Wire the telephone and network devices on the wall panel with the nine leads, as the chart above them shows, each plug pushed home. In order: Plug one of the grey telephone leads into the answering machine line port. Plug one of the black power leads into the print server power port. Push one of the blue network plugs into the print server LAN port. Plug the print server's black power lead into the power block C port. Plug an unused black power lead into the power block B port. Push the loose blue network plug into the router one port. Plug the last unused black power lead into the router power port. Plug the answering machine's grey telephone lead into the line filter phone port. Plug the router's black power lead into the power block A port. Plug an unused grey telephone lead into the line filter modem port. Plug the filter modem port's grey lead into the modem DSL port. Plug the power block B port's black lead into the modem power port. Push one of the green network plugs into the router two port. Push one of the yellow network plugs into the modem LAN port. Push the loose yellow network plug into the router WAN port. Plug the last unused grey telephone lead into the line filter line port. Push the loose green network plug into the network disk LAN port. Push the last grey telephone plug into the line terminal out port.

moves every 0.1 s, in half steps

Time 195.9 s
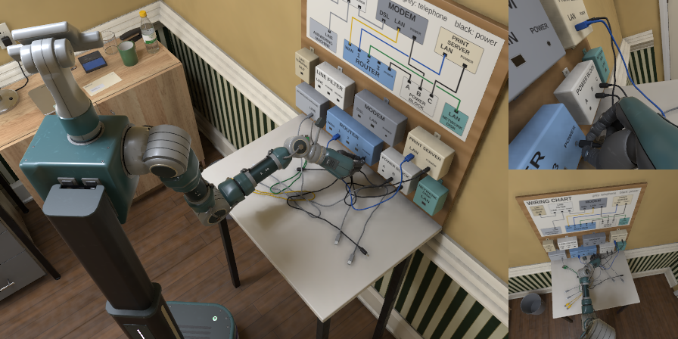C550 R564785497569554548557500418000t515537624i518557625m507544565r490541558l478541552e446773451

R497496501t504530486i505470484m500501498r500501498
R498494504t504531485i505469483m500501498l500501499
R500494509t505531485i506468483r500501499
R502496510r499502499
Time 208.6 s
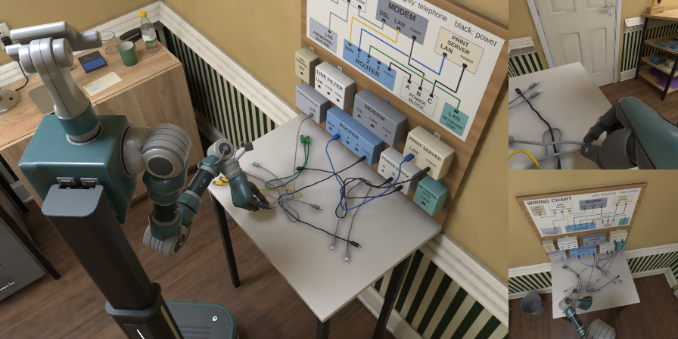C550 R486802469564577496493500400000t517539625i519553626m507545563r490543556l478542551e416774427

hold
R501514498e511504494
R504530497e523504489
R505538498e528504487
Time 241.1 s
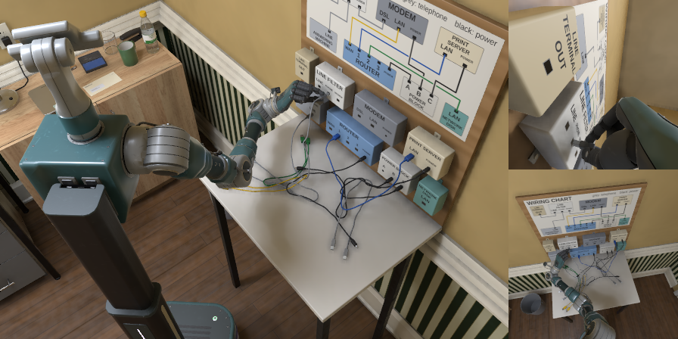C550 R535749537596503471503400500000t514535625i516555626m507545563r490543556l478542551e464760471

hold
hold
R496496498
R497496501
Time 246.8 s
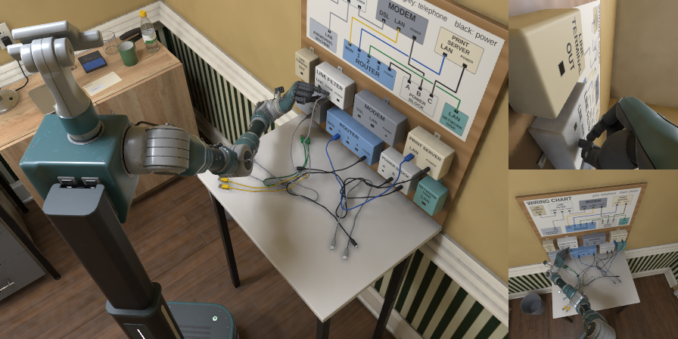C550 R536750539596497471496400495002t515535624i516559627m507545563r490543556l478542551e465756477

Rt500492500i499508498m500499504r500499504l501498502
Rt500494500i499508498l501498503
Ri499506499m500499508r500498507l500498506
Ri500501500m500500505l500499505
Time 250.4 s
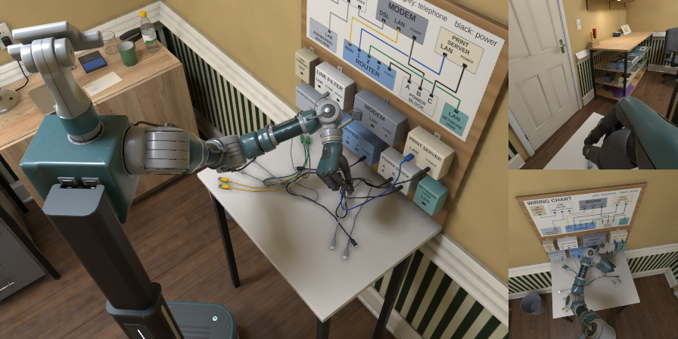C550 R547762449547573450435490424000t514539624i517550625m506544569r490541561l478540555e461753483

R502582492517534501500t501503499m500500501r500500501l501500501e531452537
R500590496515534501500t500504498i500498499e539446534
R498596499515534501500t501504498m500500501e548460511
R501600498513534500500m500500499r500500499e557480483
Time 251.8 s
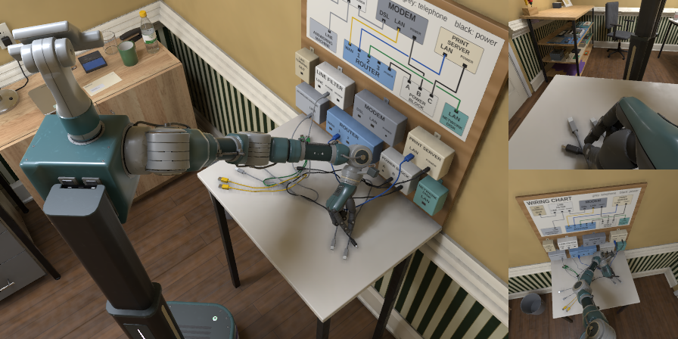C550 R549802444526581447410500456000t515540623i518551625m506544569r490541561l479540555e480744479

Rt500503499
Rt500499500i500501500m500500501r500499501l500500501
Rt500492501i499509501m500500504r500500502l500500502
Rt500488500i498514500m500500505l500500503
Ri498513500m500500505r500500502l500500502
Rt500494500r500500502l500500502
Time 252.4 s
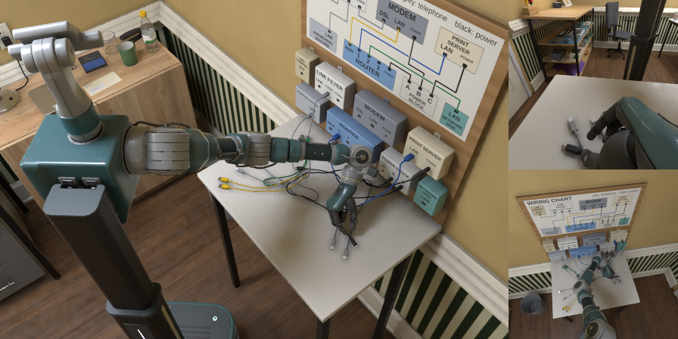C550 R549802444526581447410500456008t515530624i516563626m506544573r490541563l478540558e480744479

Ri499503500m500500501
Rt500500501r500500502
R499498497l501499501
R505500485
R513504473r500499501
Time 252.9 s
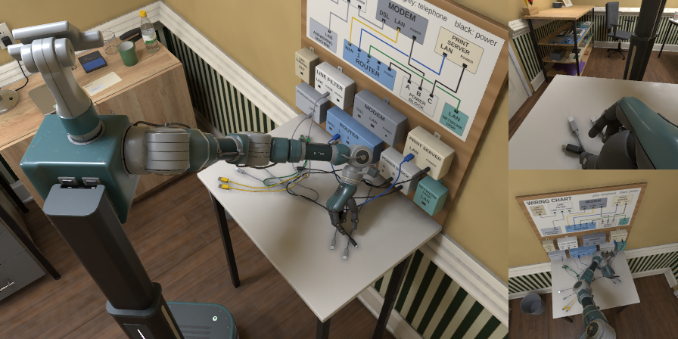C550 R550802443526581447410500456011t515528625i515566626m506544575r490541565l479539559e481744478

R514514469500498500500t500501500
R511522476
R504524486
R500522496
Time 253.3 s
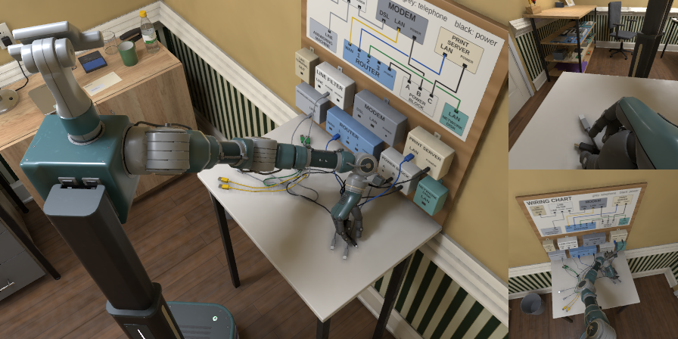C550 R553806439526581447410500456011t515529625i515566626m506544575r490540566l479539560e485745473

R496518498
R496512498
R496508498i499500500
R496508498i499499500
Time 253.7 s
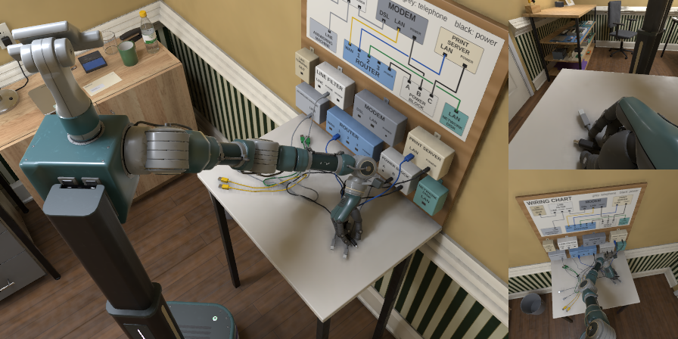C550 R553809439526581447410500456010t515529625i516565625m506544575r490540566l479539560e486745472

hold
hold
Ri499499500
hold
R498502499
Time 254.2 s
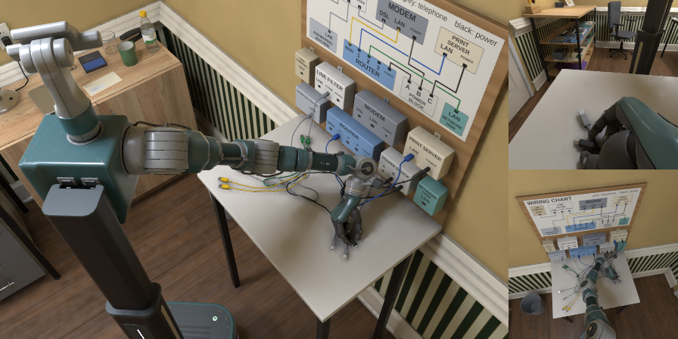C550 R552809439526581447410499456010t515529625i515564625m506544574r490540566l479539560e486745471

R498498499t500502500i499497500
R499498497t501506499i501494499m500500499r500500499
R500500496t501513496i502487496m500500497r500500497l500500498
R500502496t500501500i500499500m499500500r499500500l499500500
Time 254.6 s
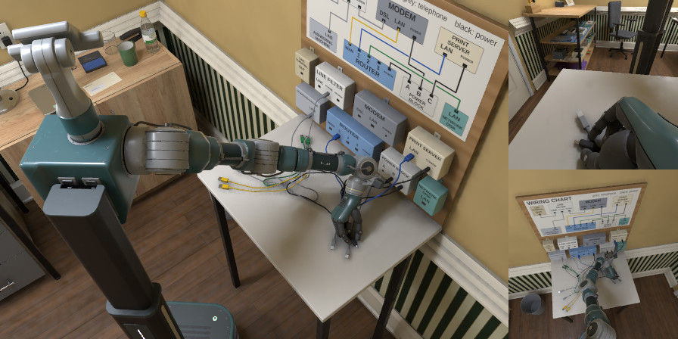C550 R553809438526581447410499456002t516535624i516559625m506544573r491540565l479539559e486745472

R499504497t499497501m500500501l500500501
Rt499495501i499505501r500500502l500500501
Ri499505501
Rt500498500i499506501
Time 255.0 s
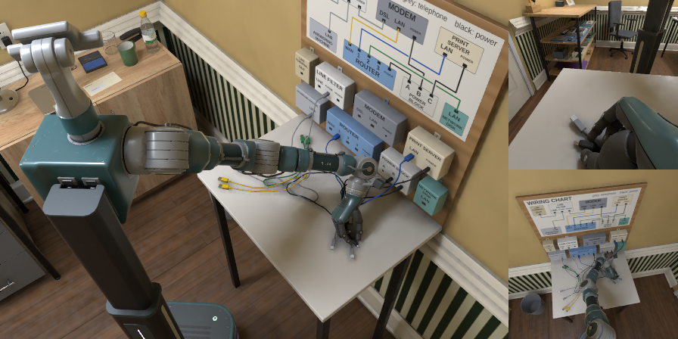C550 R553809438526581447410500456005t515532624i516559624m506544574r490540566l479539560e487745471

hold
Ri499507502
Ri498507502
Rt500495501i498511502
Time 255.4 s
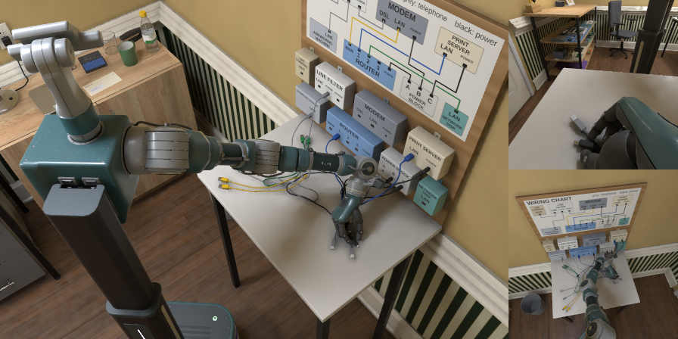C550 R553809439526581447410500456006t515531624i516560625m506544574r490540566l479539560e487745471

Rt500494500i498515501
Ri498517501
R495504497i498516501
Ri498514501
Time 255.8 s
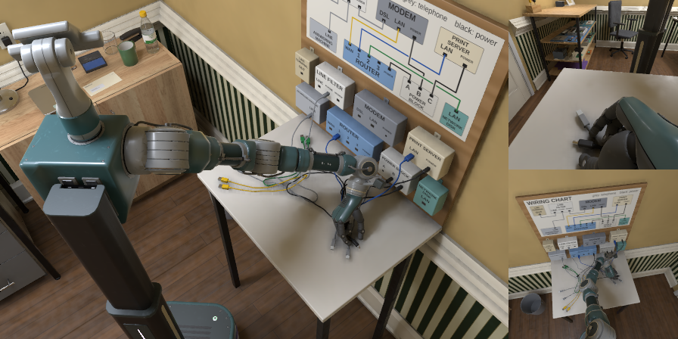C550 R554809438526581447410500456016t515525624i515568625m506544574r490540566l479539560e487745471

hold
Rt500496500i498514501
Rt500493500i498517500
Ri498517500
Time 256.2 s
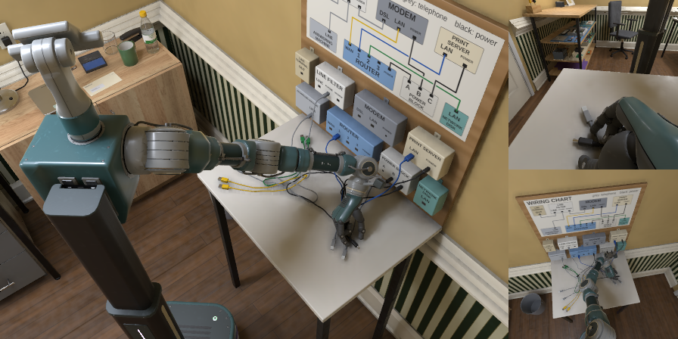C550 R554809438526581447410500456020t515523624i515573625m506544574r490540566l479539560e487745471

R495506497
R495504497
R493496497i498508500
R493488497t500504500i499503500
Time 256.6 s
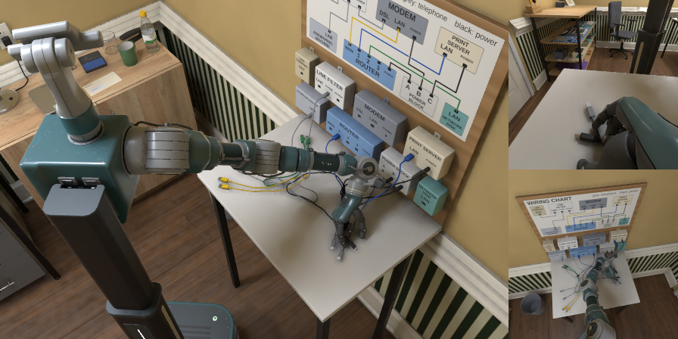C550 R553809438526581447410499456031t515518624i514584625m506544574r490540566l479539560e487745471

R495488496t500509500i500490500
R498492495t500511500i501488500
R500496496i501488500
Rt500502500i501488500
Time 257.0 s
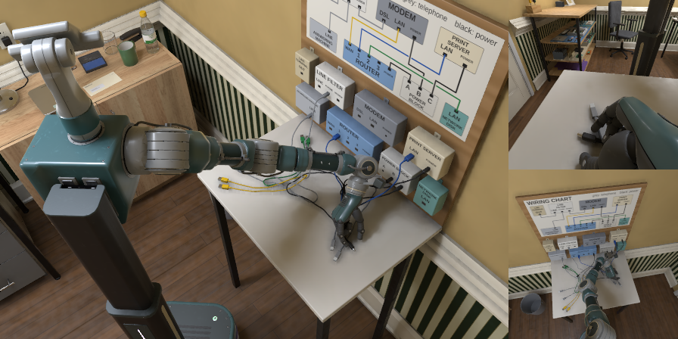C550 R553808438526581447410500456016t515528624i515575625m506544574r490540566l479539560e486745472

Rt500502500i501489500
Rt501503499i501496499
Rt502516496i502488496m500500498r500500498l500500498
Rt502527490i503478491m500500497r500500497l501500497
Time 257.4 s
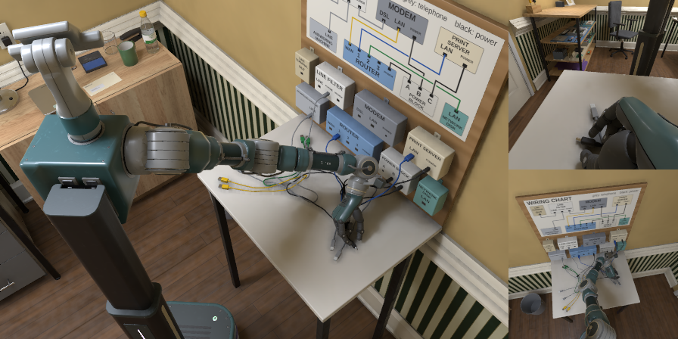C550 R554808438526581447410500456006t516533623i516564624m506544574r490540566l478539559e486745472

Rt499497501i499500501m500500501r499500500l501500500
R496498500t499493503i499506503m500500502r500500501
Rt500500501i500499500m500500499r500501499l500501500
Rt500493502i499505502m500500501r500500501l500500501
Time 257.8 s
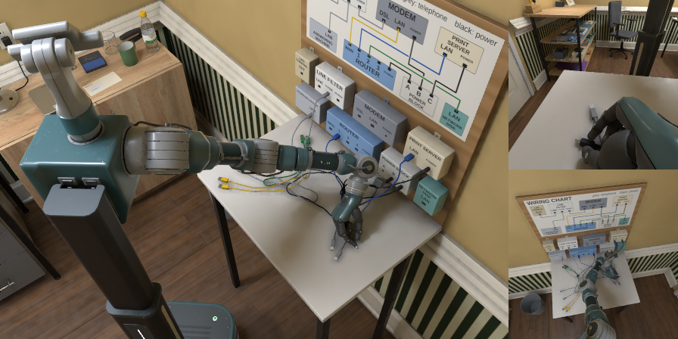C550 R553808438526581447410500456000t515537623i516560624m506544574r490540565l479539559e486745472

hold
Rm500500502
hold
hold
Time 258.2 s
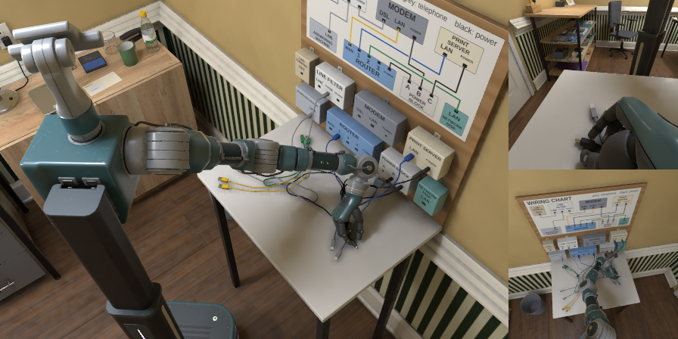C550 R553808438526581447410500456008t515531625i515563625m507544575r490540566l479539559e486745472

hold
hold
hold
hold
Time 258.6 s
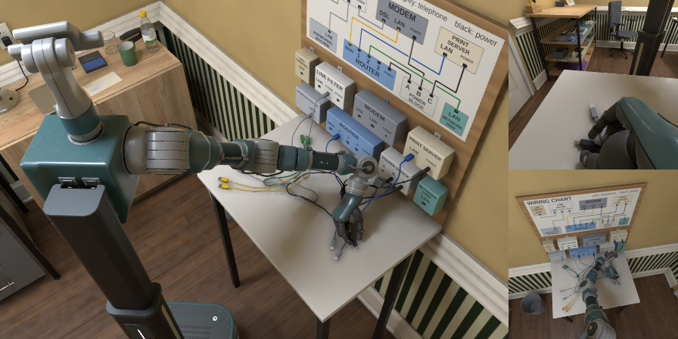C550 R553808438526581447410500456008t515530625i515563625m507544575r490540566l479539560e486745472

R493498497500498500500
R489500495
R491506496
R495512496
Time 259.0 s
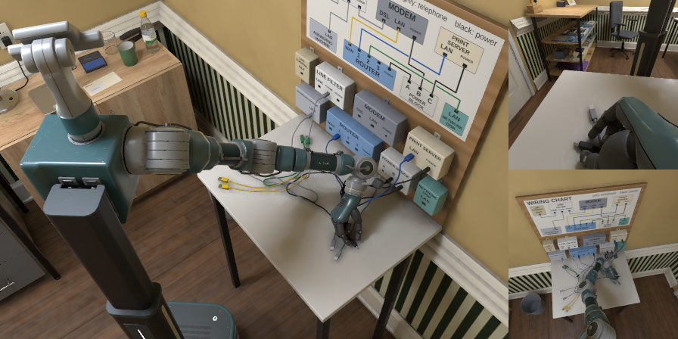C550 R552808438526581448411500455008t515530625i515563625m507544575r490540566l479539560e484746473

R499514497
R499510497
R496508498
Rt498498500
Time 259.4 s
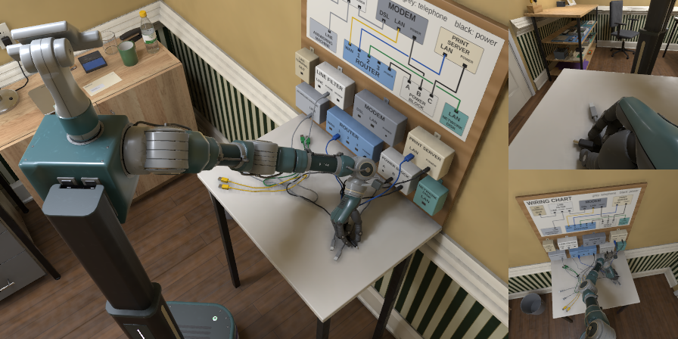C550 R553810438527581447411500455008t516531624i516564625m507544575r490540566l479539560e485746471

hold
hold
R498506499500498504500t497498500i499501500
R498502499497498507500t498501500i500498500
Rt498503500i500495500
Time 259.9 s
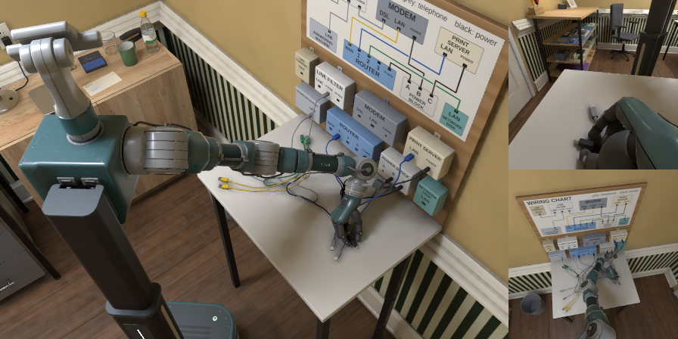C550 R553810438525581447411498454008t517531624i515564625m507544575r490540566l479539560e487746470

hold
Rt498503500i500495500
R494502495501500503500t498504500i501495500
Ri501495500
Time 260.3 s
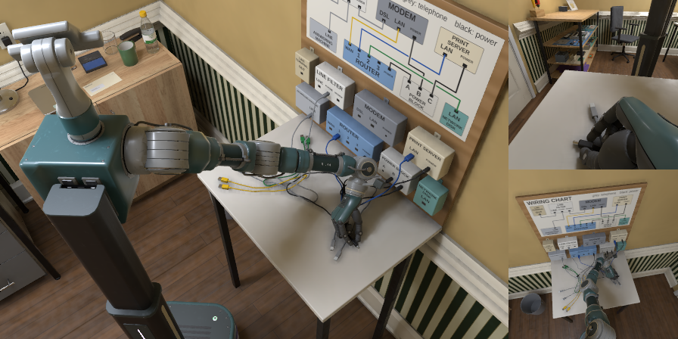C550 R553810438525581446411496454002t517533624i516558626m507544575r490540566l479539560e487745470

R495502497t498500500
Rt498507498i501492497m500500498r500500499l500500499
Rt499515494i502485493m500500497r500500497l500500497
Rt500522491i504480490m500500497l501500497
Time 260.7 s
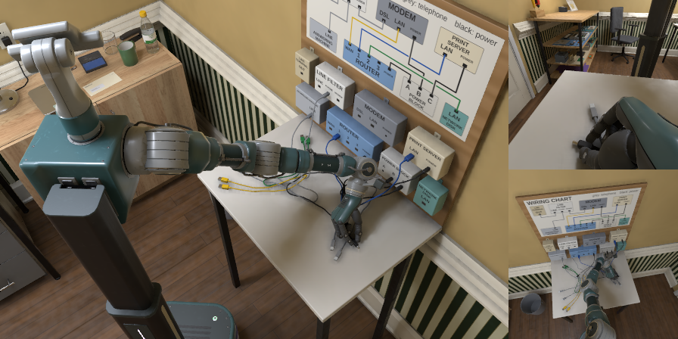C550 R553810438524581446411496454001t518534624i516555625m507544573r490540565l479539558e487745470

Ri504481492m500500497r500500497
R495502497m500500497r500500497l501501497
Rt499520493m500500497
R498498499i504480491m500500497r500500497
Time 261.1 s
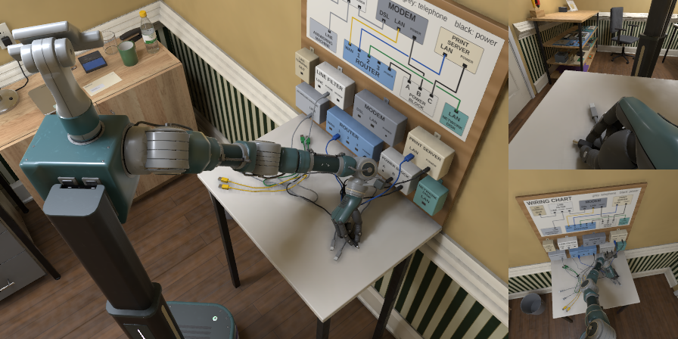C550 R553810438524581446411496454000t518535624i516555625m507544570r490540562l479539555e487745470

R501490498m500500497r500501497l500500498
R494484490
R479482479t500514495i503486494m500500497r500501497l500501498e475510519
R459484465t499509497i501492497m500500497l500501498e450520525
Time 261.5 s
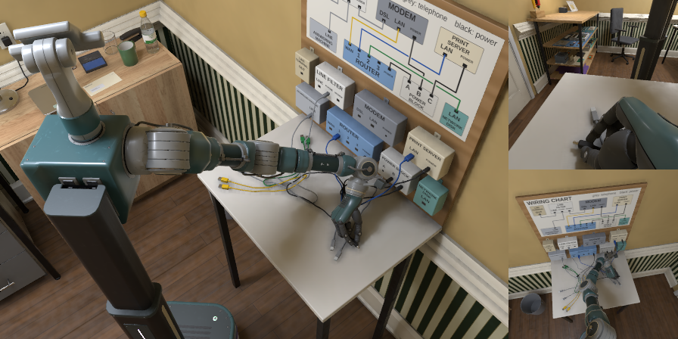C550 R552808436524581446411496454000t517535624i516555625m507544566r490541558l479540553e484746472

R444482454500496500500t500510497i502491497r500501498
R429480444500484500500m500501498l500501499
R416476443500472500500t500512496i502487495m500501498r499501499
R411464458499466497500t501514495i502485494r499502499
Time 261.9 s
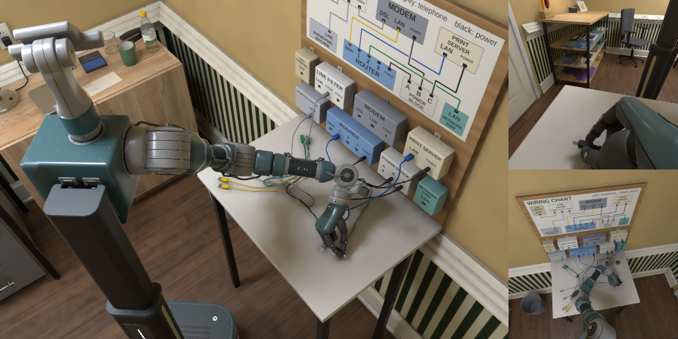C550 R541804428528581449415496447000t516535624i517556626m507545564r490541556l478541551e464755478

R418454481499464497500t501516494i502483493
R429450504500464500500t501519493i503482492e387504529
R441450521500464500500t502520492i504480491e404478545
R457450535500464500500e418458556
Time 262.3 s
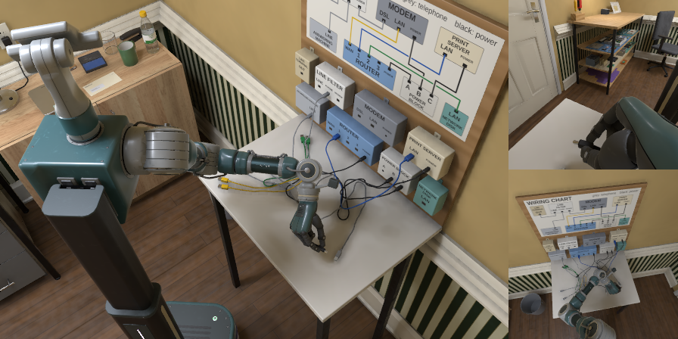C550 R524794427542582461434497425000t517535624i516555625m507545563r490543556l478542551e440756485

R470452541500464500500e432448556
R486454544500464500500e448442553
R500458542500466500500t501517494i503483493e464442549
R503474526500478500500t501510497i502489496e482464529
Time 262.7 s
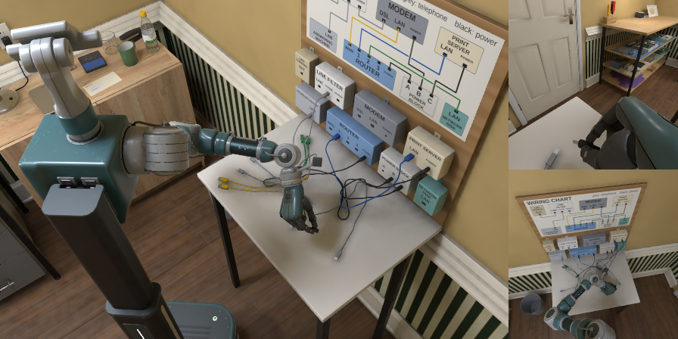C550 R521784436551582473456498410000t517535624i516555625m507545563r490543556l478542551e428745496

Rt500508498i501491497e495486511
R498500499
hold
Rt501510497
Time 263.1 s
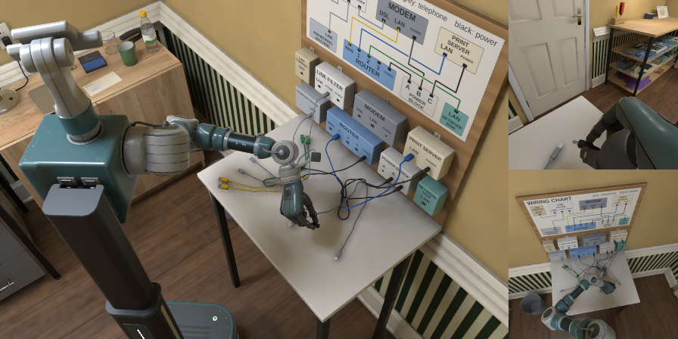C550 R522783438551582475459498409001t517534624i516556625m507545563r490543556l478542551e427743498

hold
hold
hold
hold
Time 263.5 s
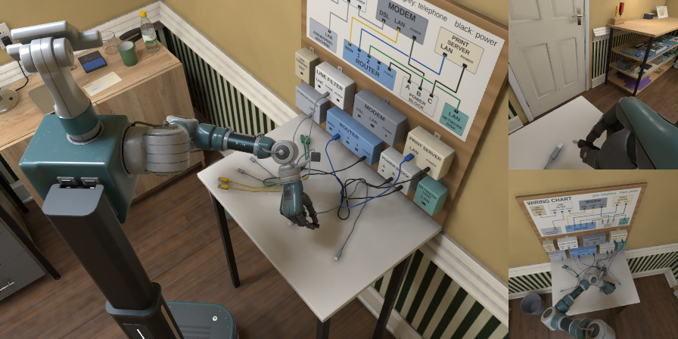C550 R521783438551582475459497409001t517535624i516556625m507545563r490543556l478542551e427743498

hold
hold
hold
hold
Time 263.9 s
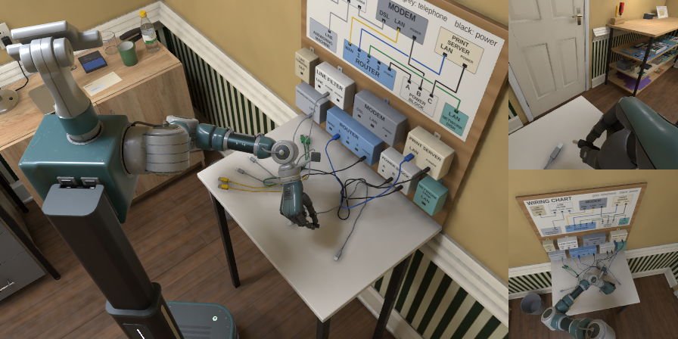C550 R521783438551582475459498409001t517535624i516556625m507545563r490543556l478542551e427743497

hold
hold
hold
R509486518501484498500e498476519
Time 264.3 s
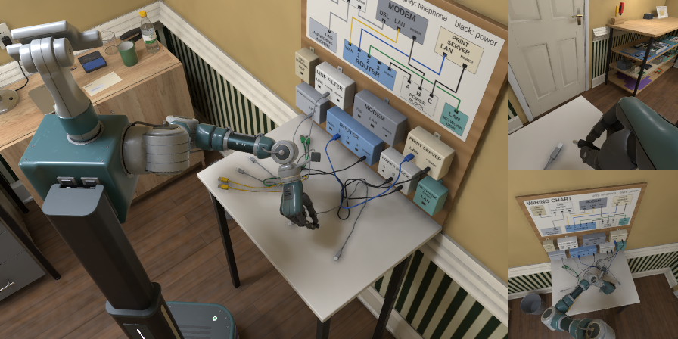C550 R521783438552582475459498409001t517535624i516556625m507545563r490543556l478542551e427743497

R523472535501470498500e495450535
R530468545502462501500t501511497e501438540
R535472543502462501500t501510497i501491497e509438537
R539476540500462500500e518434537
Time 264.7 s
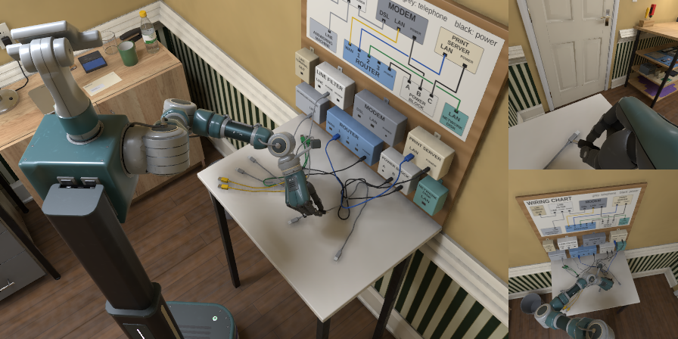C550 R528778447556582489483498402001t517535624i516556626m507545563r490543556l478542551e427731505

R542478542501462498500t501509497e526432534
R544482543503462499500t501511496i502489496e534430531
R547484542502464501500t501513496i502487495e544428528
R552488540500464500500t501511497i502489496e556426522
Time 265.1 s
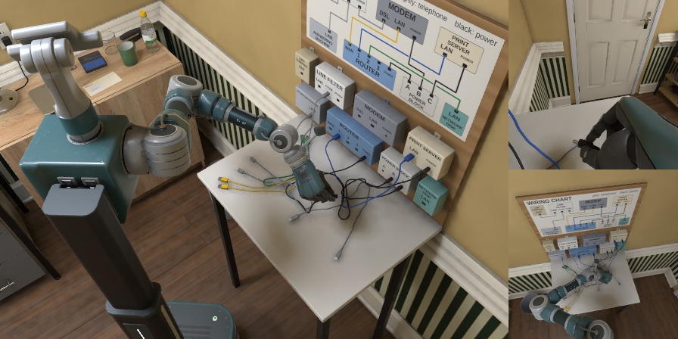C550 R538774457556582505509499400000t517535624i516556626m507545563r490543556l478542551e433716512

R556496542502462501500t501509498i502491497e565424517
R559502539503462499500t501511496i502489496e565450507
R564510539502462501500t501514495i502487495
R572518540500462500500t501516494i502485494
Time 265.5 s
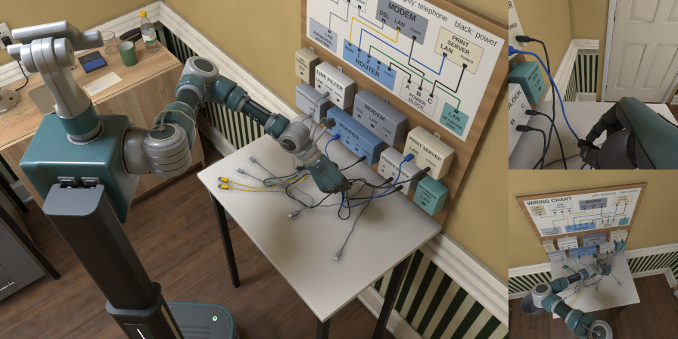C550 R551775466553583520535500406000t517535624i516556626m507545563r490543556l478542551e446708513

R575526542500464500500t502517494i503483493
R568534539502470501500t502519493i504481492
R555538533502476501500t502520492i504480491
R540530528503486499500i500479490
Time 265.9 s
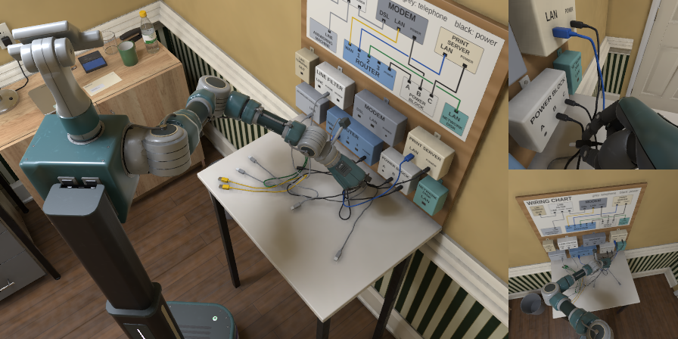C550 R565782475546583531555500416000t517536624i525555626m507545563r490543556l478542551e453721508

R531516523501494498500i495479489
R523506517t504517494i501483493
R516502512500498500500t504511497i500489496
R509500504t504509497i499492497
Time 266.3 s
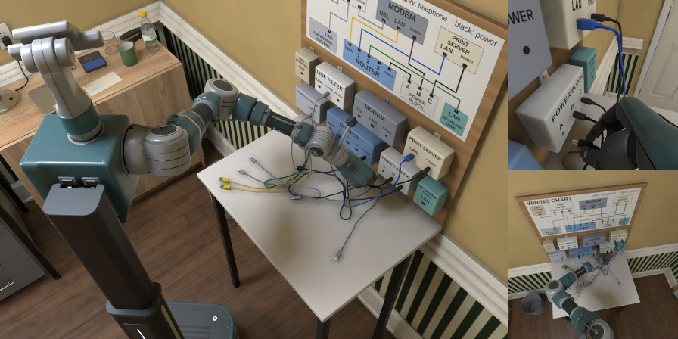C550 R571784479546583532557500418000t518535624i516556625m507545563r490543556l478542551e458721507

Rt502509497
hold
Rt499509497
hold
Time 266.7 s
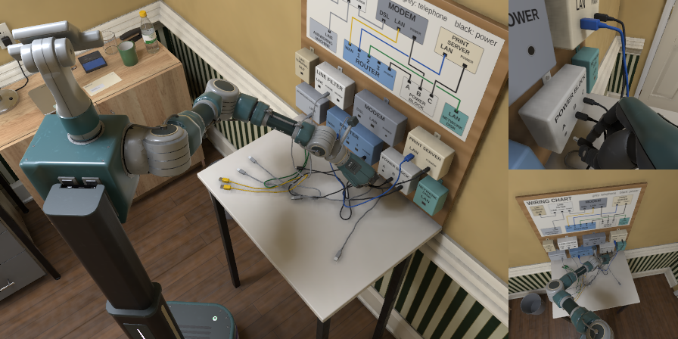C550 R571785479546583532557500418000t520535624i516556625m507545563r490543556l478542551e458721507

hold
hold
R497500496
hold
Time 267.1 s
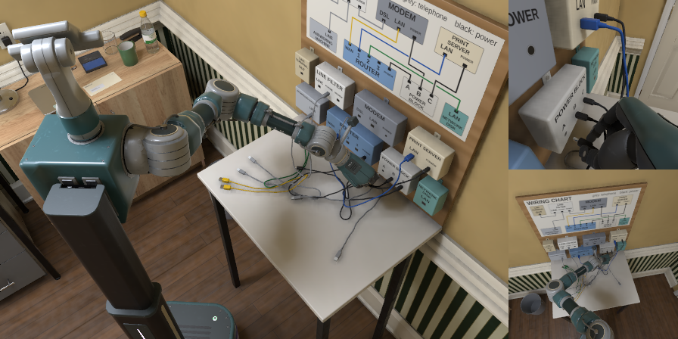C550 R571785479546583532557500418001t519535624i516556625m507545563r490543556l478542551e458721507

hold
hold
R499498497
R503496495499492502500
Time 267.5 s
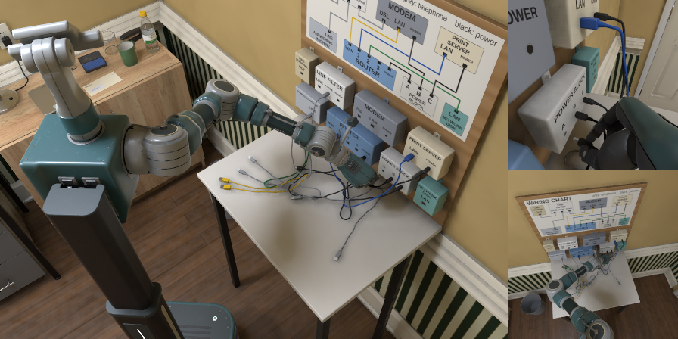C550 R571785479546583532557500418001t519535624i516556625m507545563r490543556l478542551e458721507

R507494494499484502500
R510492494498480504500
R509492495498480504500t498509498
R510494498
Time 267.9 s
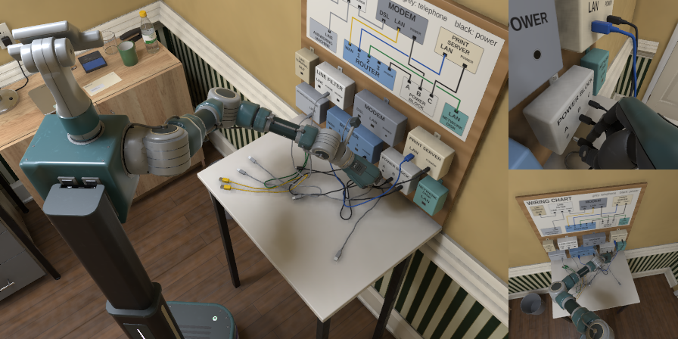C550 R573784479539585536567501426001t519535624i516556625m507545563r490543556l478542551e459727504

R509498504500496500500
R508498506
R505498504
R504498502
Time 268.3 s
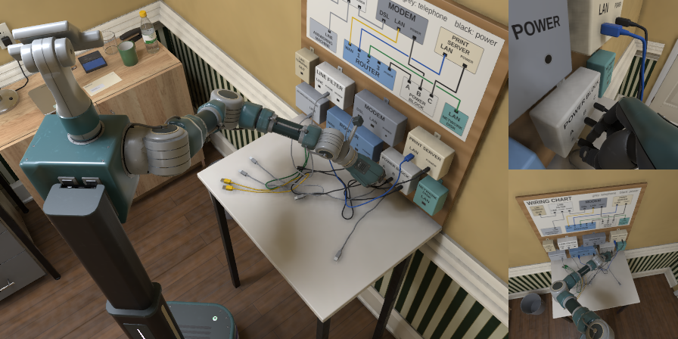C550 R575784480538585537569501427001t517535625i516556625m507545563r490543556l478542551e461727503

hold
R500498500
Rt501509497
Rt502511496i502489496
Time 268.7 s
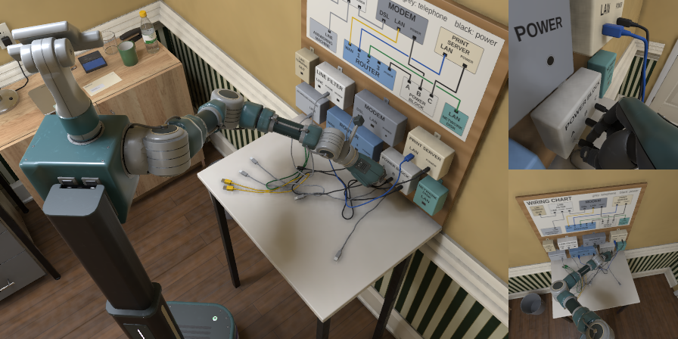C550 R576784480538585537568501427000t517535625i516556625m507545563r490543556l478542551e462727503

Rt502513495i502487495
Rt502515494i503485494
Rt501517493i503483493
Rt501519493i503481492
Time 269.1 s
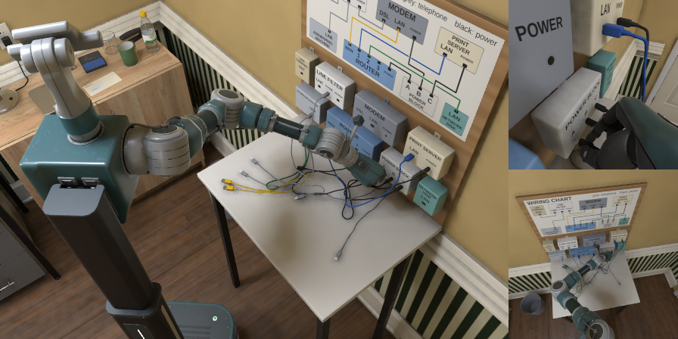C550 R576784480538585537568501427000t518535624i516556625m507545563r490543556l478542551e462727503

Rt501520492i503480491
hold
hold
R496500503
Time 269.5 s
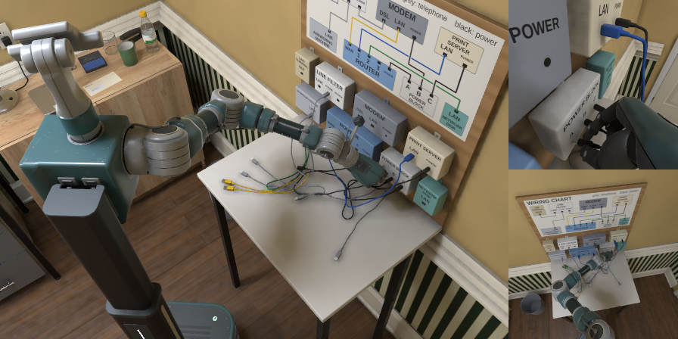C550 R576784480539585537568501427000t518536624i523556626m507545563r490543556l478542551e462727503

Rt502519493i497479490
hold
Rt503520492
R494498499
